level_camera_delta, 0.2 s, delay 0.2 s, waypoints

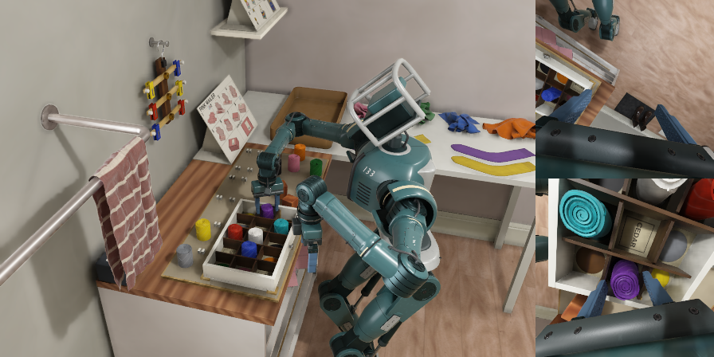R 3 1129 1545, 0 100 0, -97 0 -25, 61. L 114 919 1055, 1 100 1, 9 1 -100, 110. Base. Camera 1210, 0 54 84, 100 0 0

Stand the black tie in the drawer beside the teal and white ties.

R500498500500500500500 L499500500499500501500
